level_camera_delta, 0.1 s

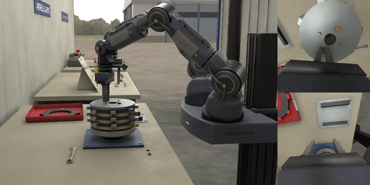R -140 248 1666, 0 100 0, 99 0 10, 62. L -145 289 1443, 0 100 -1, -24 -1 -97, 12. Base. Camera 1289, 0 18 98, 100 0 0

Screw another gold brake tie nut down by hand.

R500500500500500500500 L500500499500555500495 B500500500
